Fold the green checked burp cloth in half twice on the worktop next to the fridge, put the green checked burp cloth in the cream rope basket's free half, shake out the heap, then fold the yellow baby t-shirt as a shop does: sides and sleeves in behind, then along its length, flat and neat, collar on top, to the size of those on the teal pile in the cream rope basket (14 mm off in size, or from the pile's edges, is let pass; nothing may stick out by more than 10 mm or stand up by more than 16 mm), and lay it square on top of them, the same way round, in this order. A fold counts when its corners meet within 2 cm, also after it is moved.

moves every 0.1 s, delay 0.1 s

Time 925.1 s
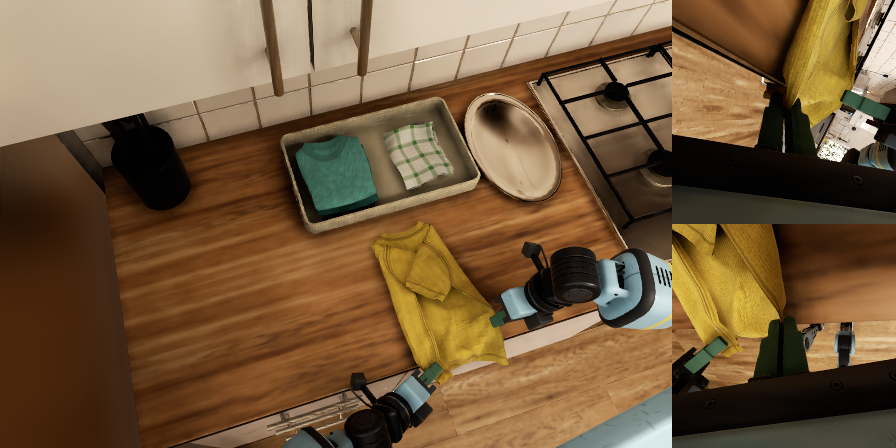C565 R576748310468594490590534527002e667713296 L549758291564549559536413533005e454710215

hold
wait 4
R503500501499500502500
R506499502499500503500
R502498501501500499500
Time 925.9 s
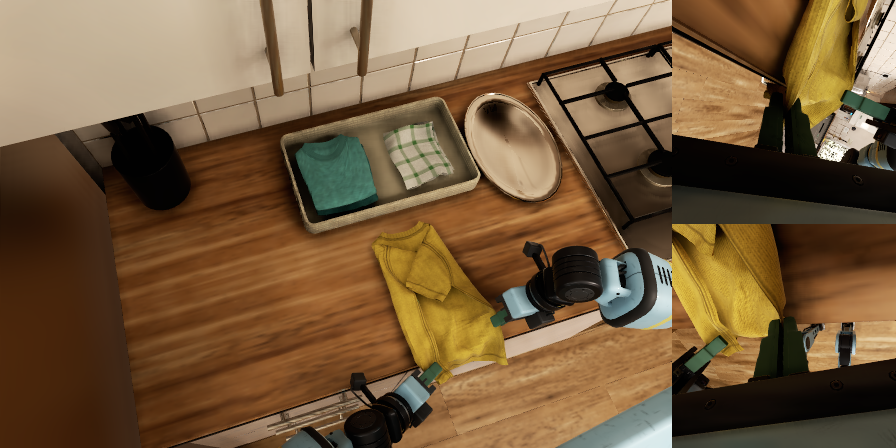C565 R577748310467594490590535527002e668713296 L549758291564549559536413533005e454710215

R495497499502500493500
R489496497503500490500
R487496496503500488500 L499500500500500499500
R488497496502500487500
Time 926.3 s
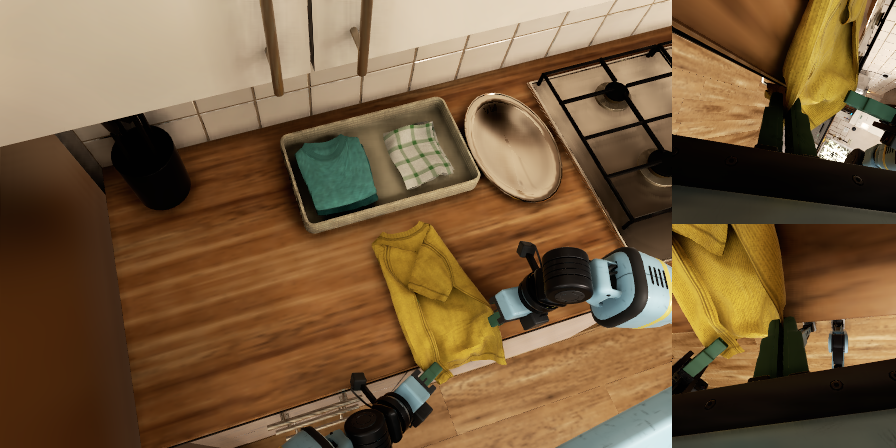C565 R575746310476597493593525528002e663711297 L549758291564549559536413533005e454710215

R489498497502500488500
R489499497502499488500
R488500497502499487500
R488501496501500487500
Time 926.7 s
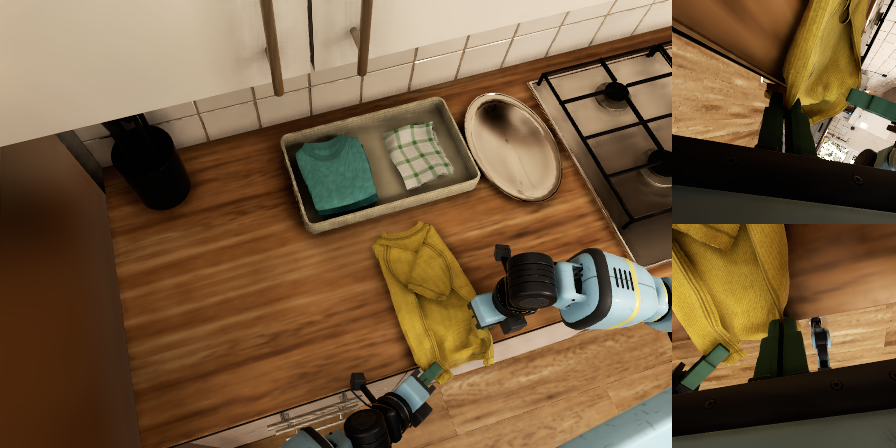C565 R570745308495600495596506529002e649705298 L549758291565548559535412533005e454710215

R488503496500500488500
R489504497500499489500e470492495
R489505497500499489500e471489493
R489506497500499490500e472488492
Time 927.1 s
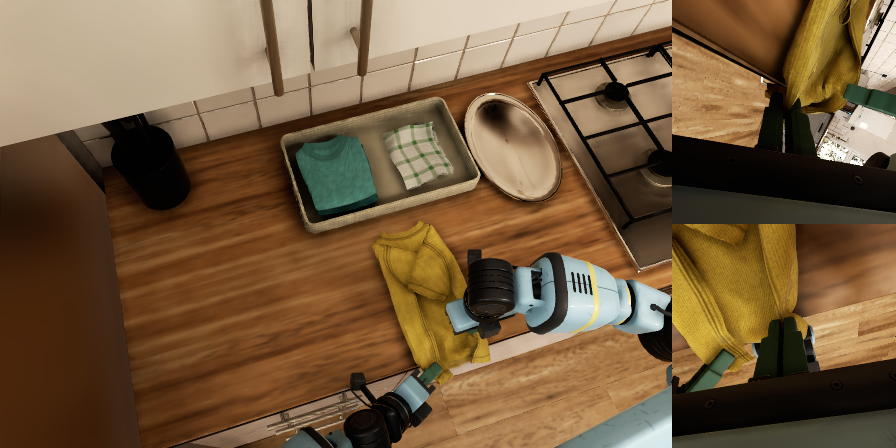C565 R565747307511599496595491529002e635702296 L549758291565548559535412533005e454710215

R489507497499499492500e474490492
R490508498499499493500e476492491 Le500500500
R491510499499499494500e477497492
R493510499500500495500 L500500500
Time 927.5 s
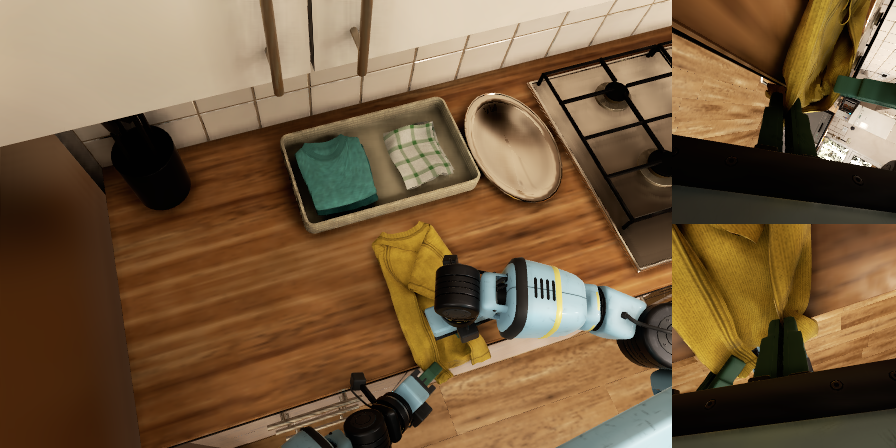C565 R560751306525597495592477531002e623697292 L549758291565548559535412533005e454710215

R494508499501500497500
R496507499501499498500
R498506499
R499503499500500499500
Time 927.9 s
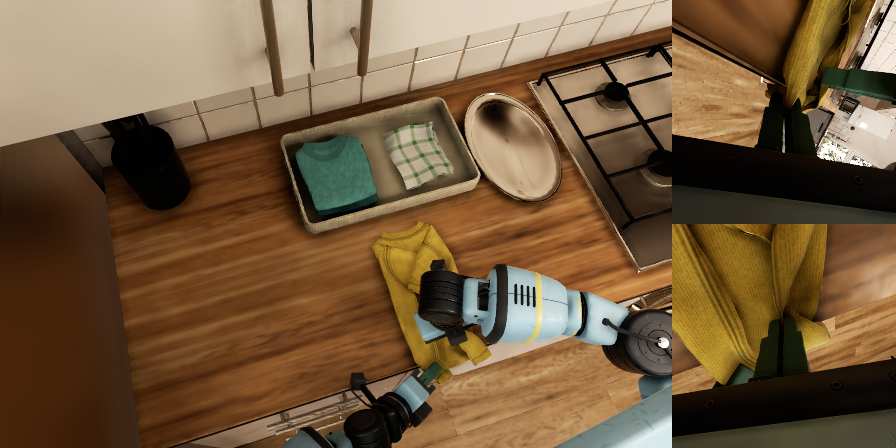C565 R558754305530595495591473531002e617699290 L549758291565548559535412533005e454710215

hold
hold
hold
hold
R499504500500500498500
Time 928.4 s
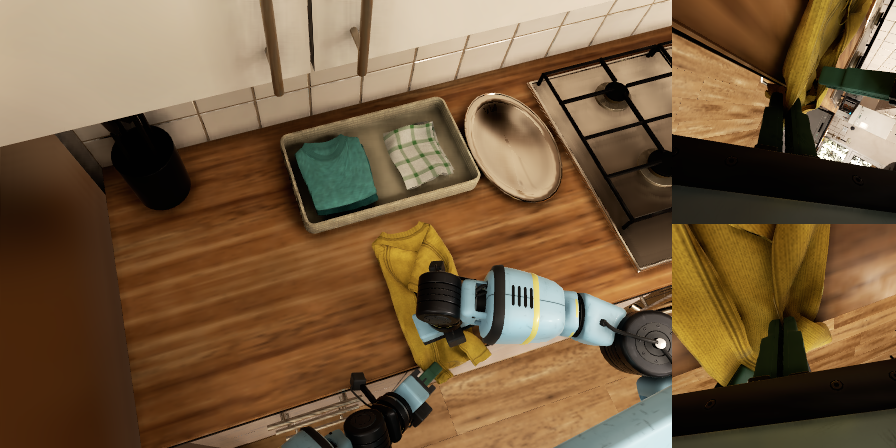C565 R557754305530595495591473531002e616699290 L549758291565548559535412533005e454710215

R498507500501500497510
R496506499
R495504498500499499513
R493503498
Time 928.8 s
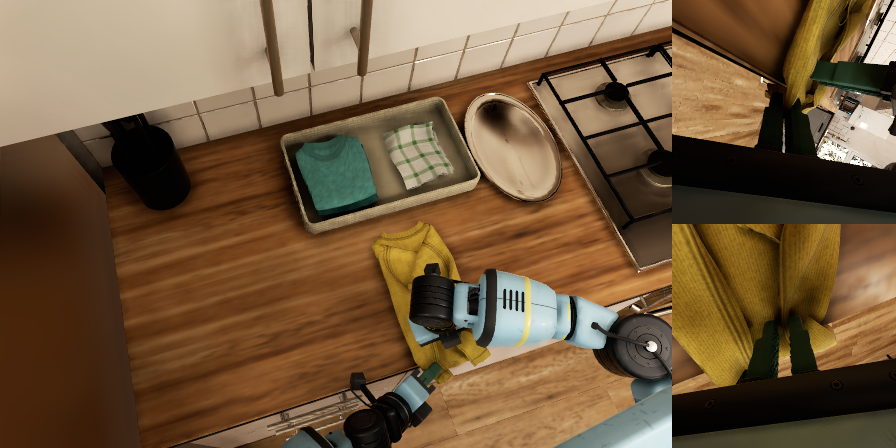C565 R556757305533594496590470531019e614701289 L549758291565548559535412533005e454710215

R492501498500500500500
R492499497
R494497498
R496497498
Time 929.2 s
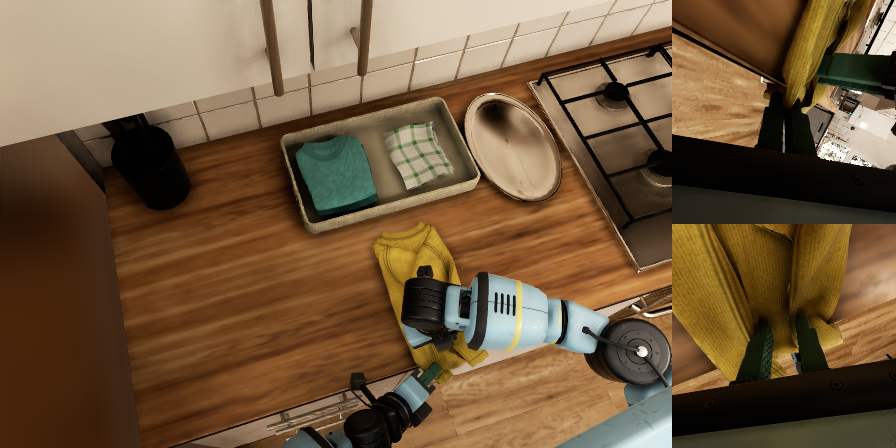C565 R553757304533594496590470532024e610701288 L549758291565548559535412533005e454710215

hold
hold
hold
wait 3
R500491501501500503500
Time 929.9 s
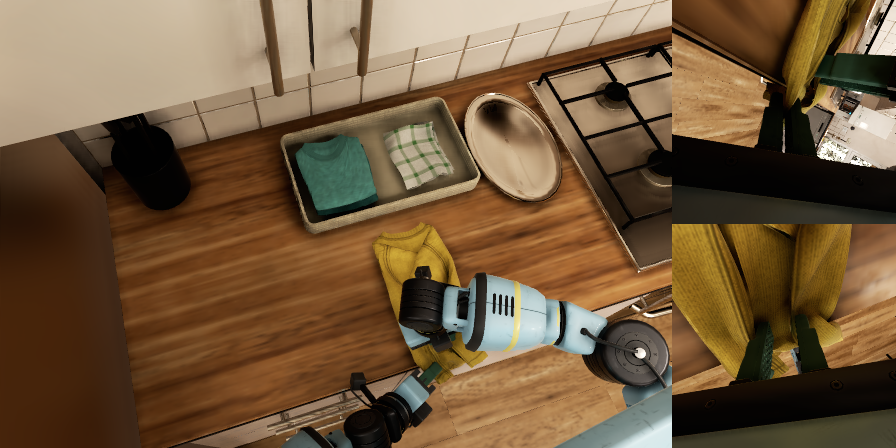C565 R552756304533594496590470532024e609701287 L549758291565548559535412533005e454710215

R500482501501501506503
R501477500500501509500
R502477499499500511504
R508479500499500513500e534488511
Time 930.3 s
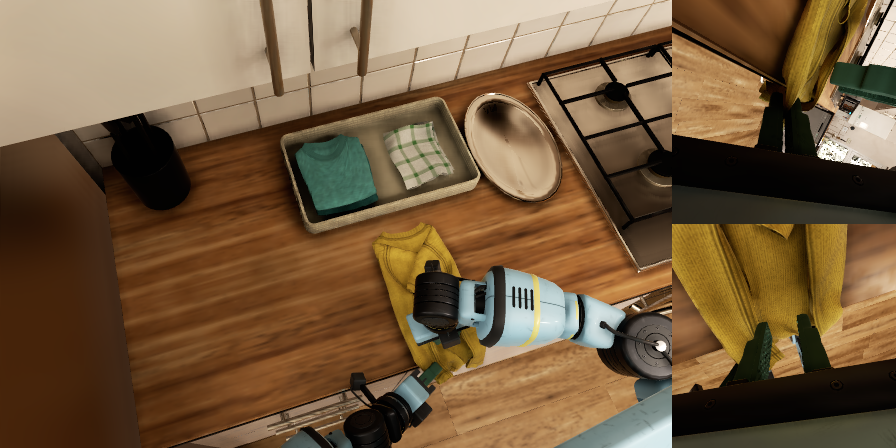C565 R553748304523597496593479531030e614698289 L549758291565548559535412533005e453710215

R516484501498499514504e543492513
R522487502498499515500e549497513
R524489502498499515500e551503511
R521492502499498514500e547504507
